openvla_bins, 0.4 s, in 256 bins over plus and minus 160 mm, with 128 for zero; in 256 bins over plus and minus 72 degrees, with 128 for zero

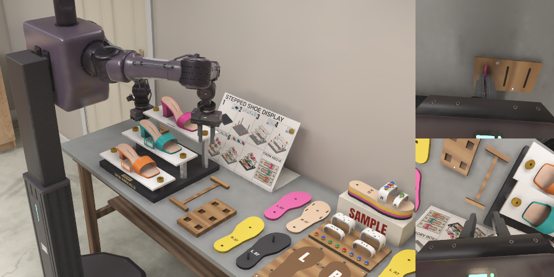R -5 5 1857, -1 88 48, -96 -14 24, 36. L -310 -39 2317, -1 88 48, 73 -32 60, 2. Base. Camera 1106, 1 -88 -48

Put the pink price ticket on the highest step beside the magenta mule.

128 128 128 128 128 128 82 129 102 111 128 128 128 0 128 128 128
